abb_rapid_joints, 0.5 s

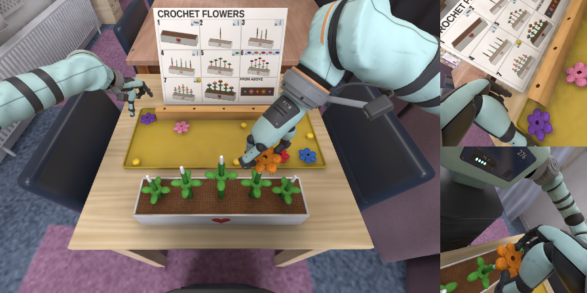R joints 83 57 -45 117 148 -97 -12, 386 -73 962, -1 0 -100, -51 86 0, 25, tips 14 12 91, 14 62 92, 5 37 57. L joints 81 59 -69 71 95 -52 22, 694 250 807, 0 0 -100, -91 40 0, 60, tips 12 10 103, 13 -89 104, 5 -36 62. Torso joints 153. Base. Head 0 40. Camera 206 0 1253, 58 0 -81, 0 -100 0
T_ROB_R: MoveAbsJ [82.8,57.0,-45.2,117.3,147.9,-96.8,-11.8], vmax, fine, tool0;
T_ROB_R: g_MoveTo 24.9;
T_ROB_R: Set_thumb [14.0,12.1,91.1];
T_ROB_R: Set_index [13.5,62.4,91.9];
T_ROB_R: Set_middle [5.5,36.9,56.5];
T_ROB_L: MoveAbsJ [80.6,58.6,-68.7,71.0,95.5,-51.8,21.6], vmax, fine, tool0;
T_ROB_L: g_MoveTo 59.8;
T_ROB_L: Set_thumb [12.2,9.8,103.4];
T_ROB_L: Set_index [12.5,-88.8,103.8];
T_ROB_L: Set_middle [5.2,-36.5,62.2];
Set_torso [153.1];
Set_base [0.0,0.0,0.0];
Set_head [-0.1,40.0];

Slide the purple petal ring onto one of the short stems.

T_ROB_R: MoveAbsJ [83.1,55.5,-47.6,114.0,151.6,-99.2,-12.4], vmax, fine, tool0;
T_ROB_R: g_MoveTo 22.3;
T_ROB_R: Set_thumb [13.9,13.1,90.0];
T_ROB_R: Set_index [13.8,59.0,90.9];
T_ROB_R: Set_middle [5.5,36.9,56.7];
T_ROB_L: MoveAbsJ [78.6,56.8,-69.1,69.4,92.7,-49.3,21.4], vmax, fine, tool0;
T_ROB_L: g_MoveTo 35.7;
T_ROB_L: Set_thumb [12.2,-8.0,92.1];
T_ROB_L: Set_index [12.5,-72.2,93.9];
T_ROB_L: Set_middle [5.3,-36.5,62.3];
